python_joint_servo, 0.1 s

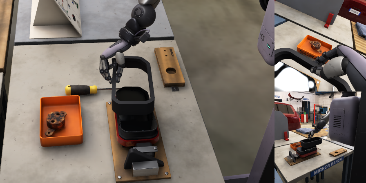R joints 124 37 23 113 23 16 -33, 513 -96 138, -1 49 -87, 99 -13 -9, 5, tips 14 29 105, 20 46 106, 6 46 105, -9 36 47. Torso joints 810. Base. Camera 665 871 969, -17 -73 -67, -98 18 6
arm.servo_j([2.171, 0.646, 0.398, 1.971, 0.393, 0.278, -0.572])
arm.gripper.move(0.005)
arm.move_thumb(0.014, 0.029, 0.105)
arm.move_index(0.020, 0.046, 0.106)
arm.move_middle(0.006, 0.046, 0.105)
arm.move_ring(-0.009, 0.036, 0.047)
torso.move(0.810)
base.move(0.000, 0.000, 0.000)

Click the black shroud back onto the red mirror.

arm.servo_j([2.101, 0.526, 0.499, 1.956, 0.491, 0.363, -0.538])
arm.gripper.move(0.000)
arm.move_thumb(0.019, 0.052, 0.096)
arm.move_index(0.018, 0.034, 0.101)
arm.move_middle(0.005, 0.038, 0.101)
